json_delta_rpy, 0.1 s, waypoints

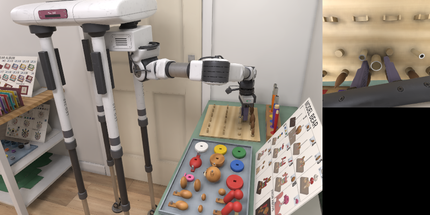R 671 187 38, 0 1 -100, -24 97 1, 36. Base. Camera 685 -1002 615, -33 85 -41, 94 33 -6

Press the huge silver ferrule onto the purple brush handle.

{"arm": {"position": {"x": 0.5, "y": -0.2, "z": -1.1}}, "base": {"forward": -0.2, "left": -0.2, "turn_left": 0.0}}
